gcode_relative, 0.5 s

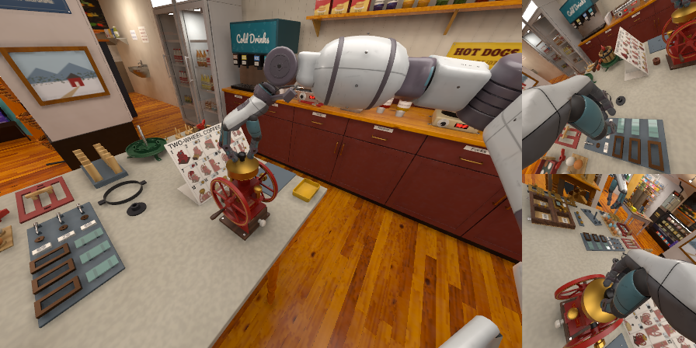R 667 -155 322, -1 0 -100, 29 96 -1, 27, tips 22 34 153, 34 82 154, 9 82 154. L 663 424 340, 1 0 -100, -85 53 0, 13, tips 22 -41 154, 34 -75 155, 9 -75 155. Base. Head -22 37. Camera 212 -33 600, 74 -30 -61, -38 -93 0

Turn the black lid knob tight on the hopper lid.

T1 G91 G1 X1.1 Y-1.3 Z-0.4 A0.2 B-0.6 C51.9 S27.3
T2 G91 G1 X0.0 Y0.0 Z0.0 A0.0 B0.0 C0.0 S13.3
